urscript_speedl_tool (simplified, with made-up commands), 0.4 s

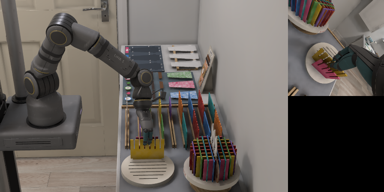R 8 907 1310, -1 100 6, 9 6 -99, 0, tips 13 33 105, 18 44 105, 3 44 104. Base. Camera 1811, 0 49 87, 100 0 0

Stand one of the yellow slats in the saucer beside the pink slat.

speedl(in_tool([0.000, 0.000, 0.003, 0.00, 0.00, 0.00]), a=5)
rq_move(255)
set_thumb([0.004, 0.014, -0.005])
set_index([0.000, -0.008, -0.004])
set_middle([0.000, -0.001, -0.002])
set_base([0.000, 0.000, 0.000])
